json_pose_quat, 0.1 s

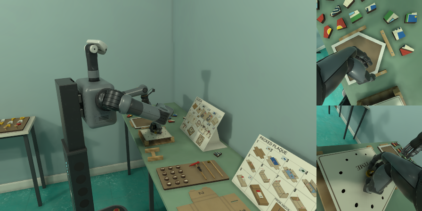R 504 99 39, -3 -2 -100, -31 95 -1, 15, tips 17 24 108, 26 68 109, 6 44 75, -13 40 66. L 599 355 108, 9 -71 -70, -8 -71 70, 29, tips 17 -24 124, 26 -69 125, 6 -70 125, -15 -70 121. Base. Camera -291 -1381 830, 46 83 -32, 87 -49 -2
{"right": {"position": [0.504, 0.099, 0.039], "rotation": [0.017, 0.158, -0.987, 0.009], "gripper": 0.015, "thumb": [0.017, 0.024, 0.108], "index": [0.026, 0.068, 0.109], "middle": [0.006, 0.044, 0.075], "ring": [-0.013, 0.040, 0.066]}, "left": {"position": [0.599, 0.355, 0.108], "rotation": [0.383, 0.922, -0.020, 0.055], "gripper": 0.029, "thumb": [0.017, -0.024, 0.124], "index": [0.026, -0.069, 0.125], "middle": [0.006, -0.070, 0.125], "ring": [-0.015, -0.070, 0.121]}, "base": [0.000, 0.000, 0.000]}

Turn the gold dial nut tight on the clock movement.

{"right": {"position": [0.501, 0.102, 0.040], "rotation": [0.020, 0.363, -0.932, 0.013], "middle": [0.006, 0.044, 0.074]}, "left": {"position": [0.599, 0.356, 0.108], "index": [0.026, -0.070, 0.125], "middle": [0.006, -0.070, 0.124]}}
